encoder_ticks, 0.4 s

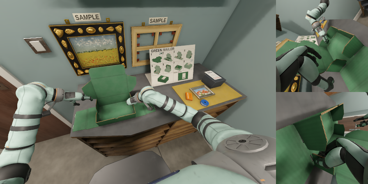R joints 31 37 -36 112 62 -74 -23, 479 -110 39, 54 -14 -83, 10 99 -11, 0, tips 13 33 104, 17 44 104, 4 45 105. L joints 35 30 -6 99 109 -107 -26, 493 157 128, 24 -17 -96, 0 98 -17, 41, tips 13 -3 98, 13 -76 100, 5 -36 63. Torso joints 296. Base. Head -18 44. Camera 109 -26 564, 63 -22 -74, -31 -95 2
2399,2468,1639,3319,2748,1205,1785,0,13,33,104,17,44,104,4,45,105,2448,2386,1979,3173,3284,827,1755,41,13,-3,98,13,-76,100,5,-36,63,296,0,0,2048,1844,2546

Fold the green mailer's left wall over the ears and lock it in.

2302,2441,1632,3340,2556,1330,1711,0,16,51,96,17,34,101,4,38,102,2468,2387,1984,3126,3290,824,1728,41,13,-3,97,13,-76,100,5,-36,63,296,0,0,2048,1844,2546
